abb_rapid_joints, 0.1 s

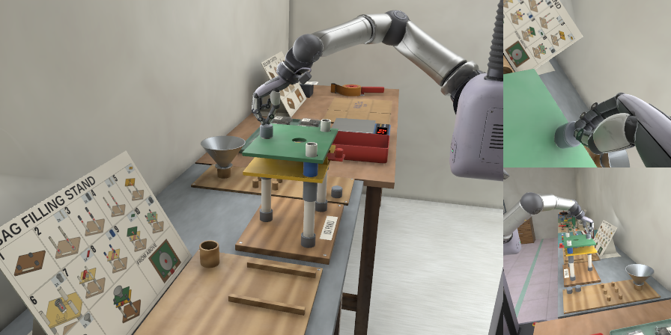R joints 127 24 62 91 -87 -56 56, 569 5 291, 0 0 -100, 98 19 0, 0, tips 13 37 103, 19 46 104, 5 45 104, -8 34 54. Torso joints 766. Base. Camera 248 1103 617, 29 -88 -37, -95 -31 -1
MoveAbsJ [127.1,24.3,62.1,90.9,-87.0,-56.3,56.1], vmax, fine, tool0;
g_MoveTo 0.0;
Set_thumb [13.4,36.7,102.6];
Set_index [19.3,46.2,104.3];
Set_middle [5.3,45.2,104.1];
Set_ring [-8.2,34.0,53.7];
Set_torso [766.2];
Set_base [0.0,0.0,0.0];

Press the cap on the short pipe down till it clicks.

MoveAbsJ [125.7,24.3,62.1,91.3,-88.8,-55.7,57.2], vmax, fine, tool0;
g_MoveTo 3.0;
Set_thumb [12.3,30.8,104.6];
Set_index [19.6,48.0,105.5];
Set_middle [5.4,48.2,105.4];
Set_ring [-8.2,34.0,55.4];
Set_torso [764.7];
Set_base [0.0,0.1,0.0];
